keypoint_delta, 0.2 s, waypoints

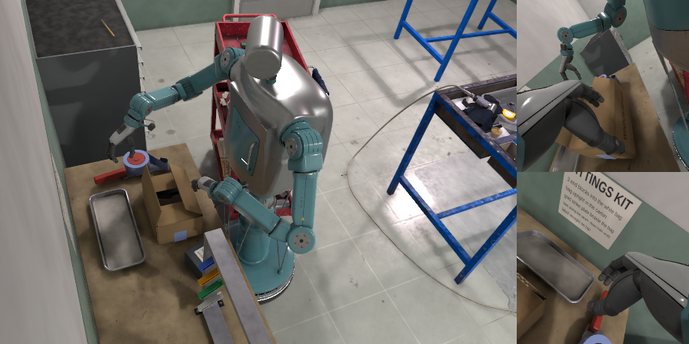R -380 1340 1254, 8 98 -19, -87 -3 -49, 44, tips 15 17 125, 21 76 125, 4 77 126. L -45 1332 1080, -4 99 16, 72 14 -67, 85, tips 15 3 124, 21 -97 125, 4 -97 125. Base. Camera 1526, 8 73 67, 99 -11 0

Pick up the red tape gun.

R497511506494500485493500507t500500500i500500500m500500500 L500500500503501497497499503t500500500i500500500m500500500
